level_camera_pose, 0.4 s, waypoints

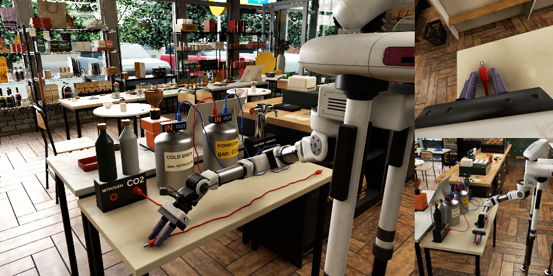R -175 597 858, -61 64 -47, -60 1 80, 32. Base. Camera 614, 0 29 96, 100 1 0
R456649465439564453440501580032 B500500500

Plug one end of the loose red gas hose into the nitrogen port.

R456650464439564453440500580000
